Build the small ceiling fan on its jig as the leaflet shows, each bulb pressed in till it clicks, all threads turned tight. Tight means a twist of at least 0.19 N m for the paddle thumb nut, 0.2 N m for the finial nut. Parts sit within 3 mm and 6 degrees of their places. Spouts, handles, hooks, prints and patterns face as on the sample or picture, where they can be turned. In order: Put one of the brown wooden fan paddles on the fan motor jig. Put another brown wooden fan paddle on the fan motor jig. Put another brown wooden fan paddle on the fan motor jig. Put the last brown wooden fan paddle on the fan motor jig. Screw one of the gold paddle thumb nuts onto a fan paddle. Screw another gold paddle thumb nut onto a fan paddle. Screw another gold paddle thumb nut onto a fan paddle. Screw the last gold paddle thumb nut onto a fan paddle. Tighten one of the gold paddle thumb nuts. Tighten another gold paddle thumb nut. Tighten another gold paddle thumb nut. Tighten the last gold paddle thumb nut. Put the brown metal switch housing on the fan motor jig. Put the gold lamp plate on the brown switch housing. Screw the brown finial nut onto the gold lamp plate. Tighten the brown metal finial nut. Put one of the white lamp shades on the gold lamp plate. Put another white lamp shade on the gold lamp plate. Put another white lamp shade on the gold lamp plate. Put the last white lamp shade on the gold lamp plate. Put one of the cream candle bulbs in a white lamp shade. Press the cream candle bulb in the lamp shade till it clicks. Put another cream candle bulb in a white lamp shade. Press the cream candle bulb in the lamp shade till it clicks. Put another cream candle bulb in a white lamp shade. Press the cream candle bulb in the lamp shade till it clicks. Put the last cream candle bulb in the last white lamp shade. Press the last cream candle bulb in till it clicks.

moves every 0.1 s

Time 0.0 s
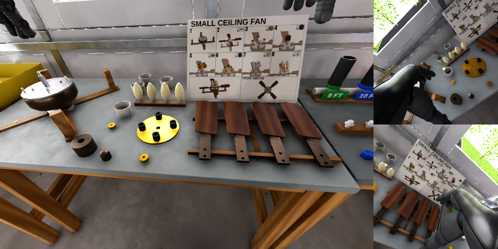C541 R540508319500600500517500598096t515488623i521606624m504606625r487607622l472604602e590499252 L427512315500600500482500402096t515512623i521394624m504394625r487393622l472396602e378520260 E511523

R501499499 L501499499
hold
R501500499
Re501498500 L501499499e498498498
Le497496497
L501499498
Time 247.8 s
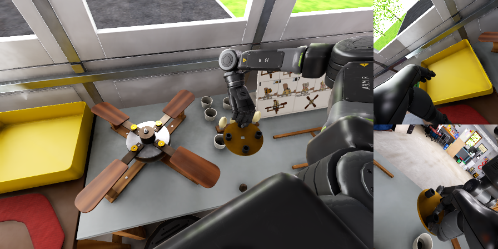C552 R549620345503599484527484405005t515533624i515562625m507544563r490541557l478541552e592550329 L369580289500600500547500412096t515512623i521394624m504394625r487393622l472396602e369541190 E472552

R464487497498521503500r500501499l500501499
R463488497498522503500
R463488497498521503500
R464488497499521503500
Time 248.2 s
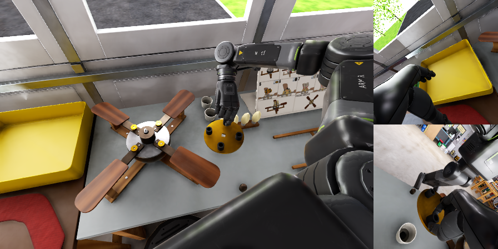C552 R534616344495598483499483402005t515533624i515562625m507544563r490542556l478542551e589550331 L369580289500600500547500412096t515512623i521394624m504394625r487393622l472396602e369541190 E472552

R463488497499521504500
R464487496499522504500
R464488496499521504500e502495499
R464488496500521504500
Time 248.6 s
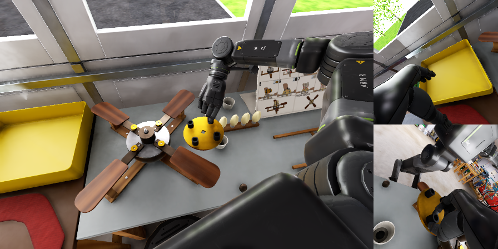C552 R519611343486598485471481406005t515533624i515562625m507544563r490542556l478542551e589549331 L369579289500600500547500412096t515512623i521394624m504394625r487393622l472396602e369540190 E472552

R463488496501521504500
R463487496501522504500
R464487496500522504500
R464488496500521504500
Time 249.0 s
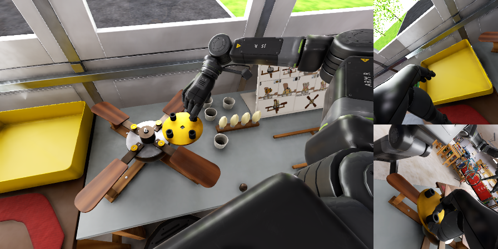C552 R504607342479597491446480418005t515533624i516562625m507544563r490542556l478542551e589548331 L369579289500600500547500412096t515512623i521394624m504394625r487393622l472396602e369541190 E472552

R463488496501521504500
R463489496502521504500
R462490496502521504500
R459491496502521504500
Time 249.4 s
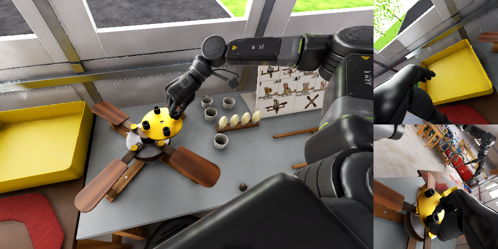C552 R489604341474596499426479436005t515533624i516562625m507544563r490542556l478542551e588547332 L369579289500600500547500412096t515512623i521394624m504394625r487393622l472396602e369541190 E472552

R458498496502518504500
R460507496502512503500
R470517497501506502500e477500511
R485521498
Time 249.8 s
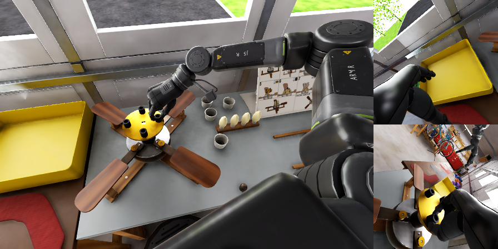C552 R475608340472596505418478447005t515533624i516562625m507544563r490542556l478542551e581546336 L369580289500600500547500412096t515512623i521394624m504394625r487393622l472396602e369541190 E472552

R497518500501501501500
hold
R502501499
hold
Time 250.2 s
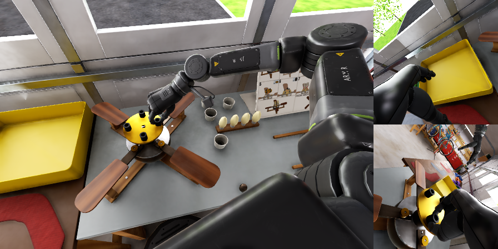C552 R475612340472596505417478448005t515533624i516562625m507544563r490542556l478542551e579547336 L369580289500600500547500412096t515512623i521394624m504394625r487393622l472396602e369541190 E472552

hold
hold
R502499499505500504500
R504499499510501508500
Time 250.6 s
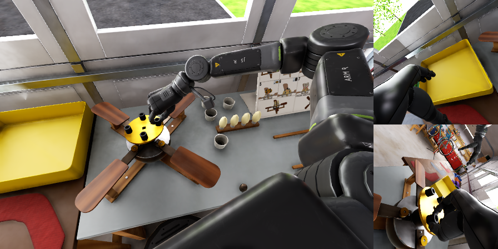C552 R475612340469595509418478447005t514533623i516562625m507544563r490542556l478542551e580548336 L369580289500600500547500412096t515512623i521394624m504394625r487393622l472396602e369541190 E472552

R505499498512501510500
R505499498511501510500
R503499498508501506500
R502499499503501503500
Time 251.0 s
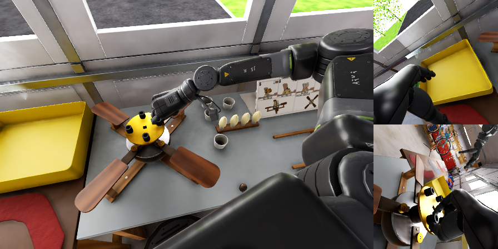C552 R476612340460589522419478445005t513533623i516562625m507544563r490542556l478542551e585549334 L369580289500600500547500412096t515512623i521394624m504394625r487393622l472396602e369541190 E472552

Rt507534484r500501500
hold
hold
R501499499500502501500
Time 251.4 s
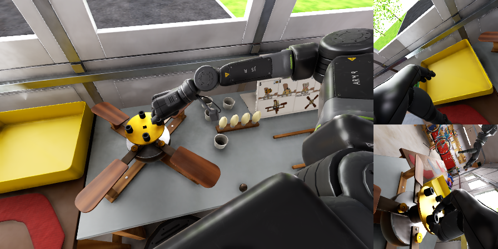C552 R476612340460589522419477446005t513533623i516562625m507544563r490543556l478542551e586549333 L369580289500600500547500412096t515512623i521394624m504394625r487393622l472396602e369541190 E472552

R501502498500505502500
R500504498499507503500t509534483
R500505498499508503500
R501503498499507503500
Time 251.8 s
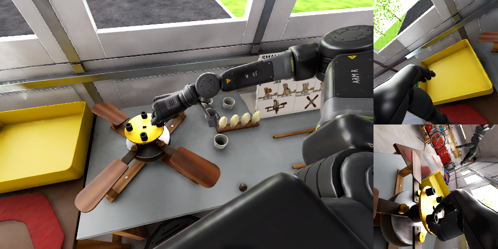C552 R475614340460588525415474454005t516533624i516562625m507544563r490543556l478542551e585548333 L369580289500600500547500412096t515512623i521394624m504394625r487393622l472396602e369541190 E472552

R501502499
R501501499
R501501499t503534484
R501502499
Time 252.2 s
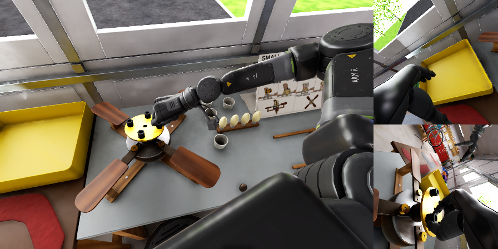C552 R476615340460588525414473456005t519533623i515562625m507544563r490543556l478542551e585547333 L369580289500600500547500412096t515512623i521394624m504394625r487393622l472396602e369541190 E472552

R501502499
R500503499
R500503499t500533484
R501504500
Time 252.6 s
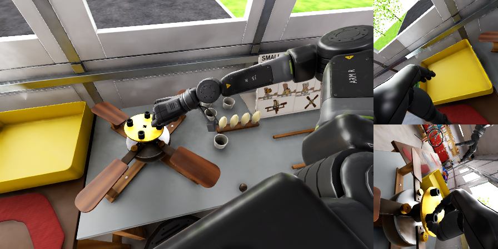C552 R475617340459588526415473455005t519533624i515562625m507544562r490543556l478542551e585548334 L369580289500600500547500412096t515512623i521394624m504394625r487393622l472396602e369541190 E472552

R501505500
R501505500
R501505500
R501498500
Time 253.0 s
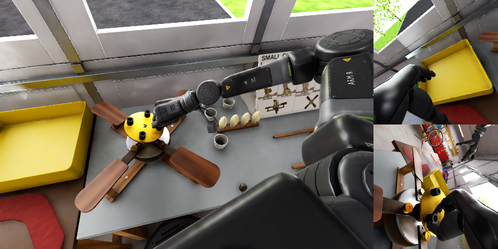C552 R476618340459587525415473455005t519532624i516561624m507544562r490543556l478542551e585549334 L369580289500600500547500412096t515512623i521394624m504394625r487393622l472396602e369541190 E472552

hold
hold
hold
hold
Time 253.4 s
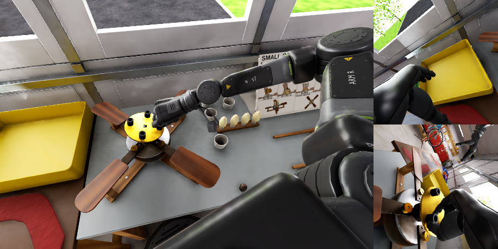C552 R476618340459588525415473456005t518532624i516561624m507544562r490543556l478542551e585549333 L369580289500600500547500412096t515512623i521394624m504394625r487393622l472396602e369541190 E472552

Rt499534484
hold
R500498500501498498500
R500496500502496496500
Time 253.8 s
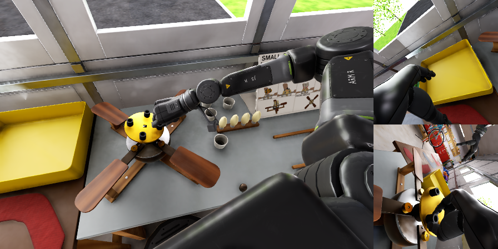C552 R476617340460588525415475454006t517532624i516561624m507544562r490543556l478542551e585548334 L369580289500600500547500412096t515512623i521394624m504394625r487393622l472396602e369541190 E472552

R500495500503495495500
R500495500503495495500
R499495500503494495500
R499496500503494495500
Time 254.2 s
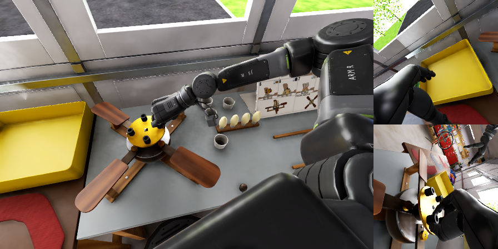C552 R476616340465590526417483447005t512533623i516562625m507544562r490543556l478542551e582545335 L369580289500600500547500412096t515512623i521394624m504394625r487393622l472396602e369541190 E472552

R499494500503494495500
R500494499503494495500
R500495499503494496500t508533484i507465481
R500495498503494496500
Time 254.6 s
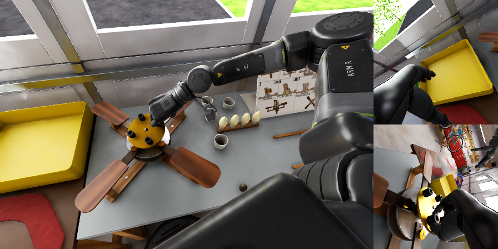C552 R475615340469591528420491440005t511533623i516562625m507544562r490543556l478542551e579543336 L369580289500600500547500412096t515512623i521394624m504394625r487393622l472396602e369541190 E472552

R500494498503495496500
R500494498502495496500
R501495499501497498500
hold
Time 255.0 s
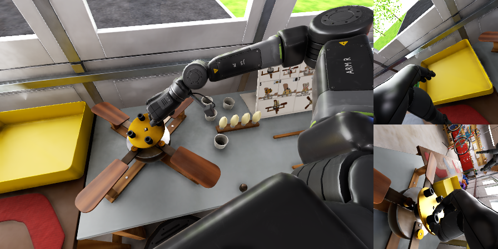C552 R475614340472592529423496436005t512533623i516562625m507544562r490543556l478542551e577541337 L369580289500600500547500412096t515512623i521394624m504394625r487393622l472396602e370541190 E472552

Rt508534484
hold
hold
R502499498498502502500
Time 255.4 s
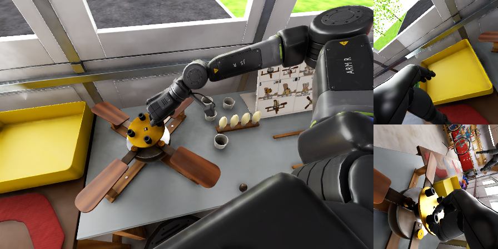C552 R475614340472592529423496436005t514533623i516562625m507544562r490543556l478542551e577541337 L369580289500600500547500412096t515512623i521394624m504394625r487393622l472396602e369541190 E472552

R502499498496504504500
R503499498495505505500
R503498499495505506500
R503498498495505506500
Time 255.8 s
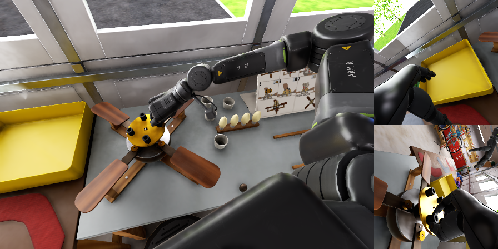C552 R475614340468591525419487442005t514533624i516562625m507544562r490543556l478542551e580543336 L369580289500600500547500412096t515512623i521394624m504394625r487393622l472396602e369541190 E472552

R502497498496505506500
R502498498496505506500
R502498498495505506500
R503499499495505506500
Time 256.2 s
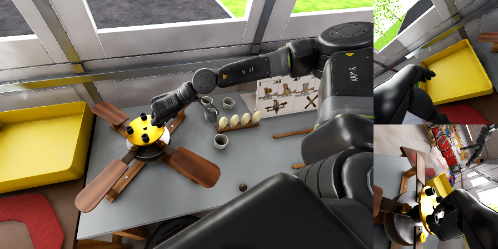C552 R476614339463590522417478449005t514533624i516562625m507544562r490543556l478542551e583546334 L369580289500600500547500412096t515512623i521394624m504394625r487393622l472396602e369541190 E472552

R502498499496505506500
R502499499
R501498499
hold
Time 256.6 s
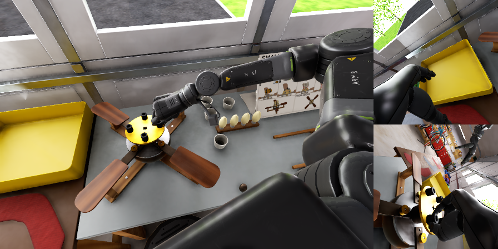C552 R476614339460589521416474453005t514533624i516562625m507544562r490543556l478542551e586549333 L369580289500600500547500412096t515512623i521394624m504394625r487393622l472396602e369541190 E472552

hold
R500498499502500501500
R500498499504500502500
R500498499506499503500
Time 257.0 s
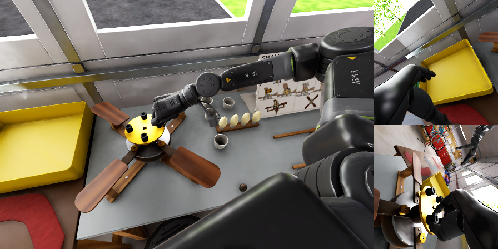C552 R476614339459588524416474452005t514533624i516562625m507544562r490543556l478542551e586548333 L369580289500600500547500412096t515512623i521394624m504394625r487393622l472396602e369541190 E472552

R501498499506499503500
R501498499506499502500t507534484
R501498499505500502500
hold
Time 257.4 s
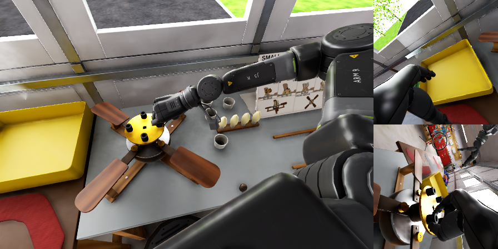C552 R476614340457585530417476449006t515533624i516562625m507544562r490543556l478542551e586547333 L369580289500600500547500412096t515512623i521394624m504394625r487393622l472396602e369541190 E472552

R500498500501500501500
hold
hold
R501499499
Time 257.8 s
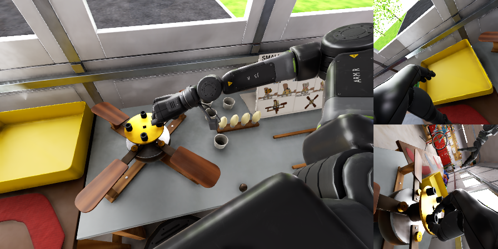C552 R475614340457585530417476449006t515533624i516562625m507544562r490543556l478542551e586546333 L369580289500600500547500412096t515512623i521394624m504394625r487393622l472396602e369541190 E472552

hold
hold
R502499499
hold
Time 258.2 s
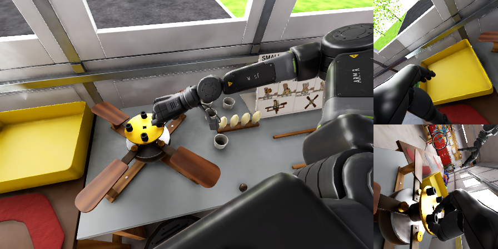C552 R476614340457585530417476449006t515533624i516562625m507544562r490543556l478542551e586547333 L369580289500600500547500412096t515512623i521394624m504394625r487393622l472396602e369541190 E472552

hold
hold
R500498499501500501500
R500499499503499501500
